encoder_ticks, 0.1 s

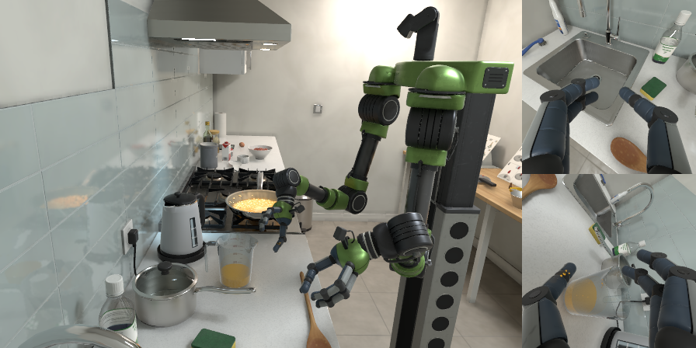R joints -28 9 109 32 -94 -14, 515 168 173, 43 87 -26, 44 5 90, 76, tips 0 -57 146, 12 47 147, -12 25 146. L joints 63 4 126 62 -98 58, 442 569 236, 75 44 -50, 46 -88 -9, 28, tips 0 23 145, 12 -22 147, -12 -22 146. Torso joints 700. Base. Camera 574 1223 685, -2 -96 -29, -100 2 3
1727,2155,3283,2415,983,1887,76,0,-57,146,12,47,147,-12,25,146,2761,2097,3486,2755,932,2704,28,0,23,145,12,-22,147,-12,-22,146,700,0,0,2048

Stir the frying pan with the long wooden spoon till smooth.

1666,2172,3277,2303,999,1726,60,0,-45,146,12,35,147,-12,25,146,2761,2097,3486,2755,932,2704,28,0,23,145,12,-22,147,-12,-22,146,700,0,0,2048
